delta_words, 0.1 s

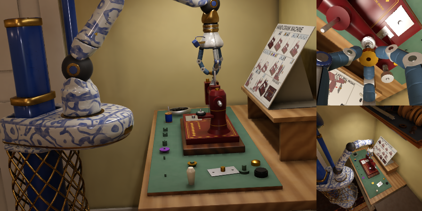R 194 221 1451, 0 100 0, -23 0 97, 24, tips 0 -20 146, 16 9 146, -18 10 146. Base. Camera 482, -2 23 97, 100 7 0

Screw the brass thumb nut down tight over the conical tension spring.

R down 5 close 15t500508497i489494494m512493494
